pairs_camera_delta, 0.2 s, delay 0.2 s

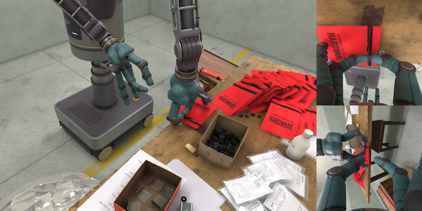R -58 -97 1037, 67 74 -9, -41 46 78, 29, tips 0 -30 232, 37 164 207, 0 28 235, -37 164 206. L 109 49 1006, 2 69 72, -62 58 -53, 3, tips 0 18 208, 37 -141 224, 0 -13 209, -37 -139 226. Camera 691, 5 -76 -65

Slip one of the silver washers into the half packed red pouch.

R: position x=+0 y=+0 z=+0 grip=+1 thumb thumb_x=+0 thumb_y=+0 thumb_z=+0 middle middle_x=+0 middle_y=+0 middle_z=-1 | L: position x=+1 y=-7 z=-6 rotation rx=-1.9 ry=-0.9 rz=+0.8 grip=-3 thumb thumb_x=+0 thumb_y=-4 thumb_z=-2 index index_x=+0 index_y=+15 index_z=+8 middle middle_x=+0 middle_y=+5 middle_z=-2 ring ring_x=+0 ring_y=+7 ring_z=+4
